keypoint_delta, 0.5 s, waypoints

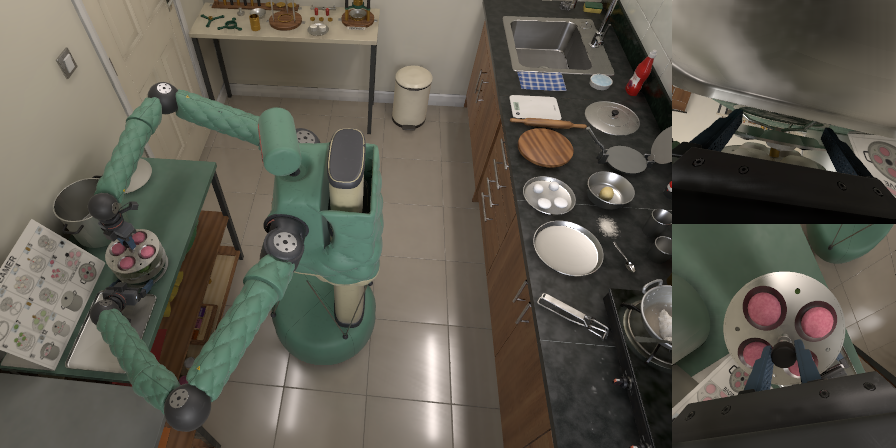R -765 1334 927, 0 100 0, 90 0 -43, 30. L -768 1466 844, 4 53 84, -100 0 5, 110. Base. Camera 2274, -2 80 60, 100 2 0

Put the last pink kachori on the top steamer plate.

R500505500526500487473499512 L500500500 B500500500
